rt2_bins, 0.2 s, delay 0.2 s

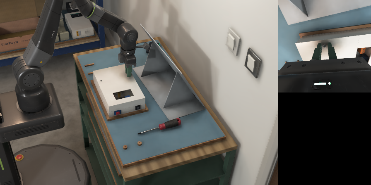R 519 -18 111, 0 0 -100, -5 -100 0, 18. Base. Camera 19 -1503 1370, 26 70 -66, 94 -34 1

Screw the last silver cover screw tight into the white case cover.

0 128 128 128 128 128 206 214 128 128 128
